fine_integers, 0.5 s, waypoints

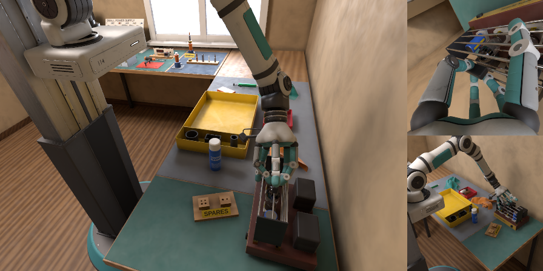R 686 -147 182, 15 -71 -69, 97 25 -5, 9, tips 0 -17 145, 89 -30 145, 4 10 145, -8 7 146, -94 -30 144. Base. Camera 636 -552 632, -26 74 -62, 96 29 -6
68581,-14650,18195,14732,19472,-6842,921,0,-1655,14454,8938,-2993,14523,370,1007,14474,-782,707,14574,-9439,-3035,14369,0,0,0

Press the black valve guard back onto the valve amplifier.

68472,-14303,19564,14751,19497,-6861,2547,0,-2697,14555,10036,-3331,13877,1158,1876,14564,-1419,1791,14560,-10225,-3343,13814,-13,-21,0
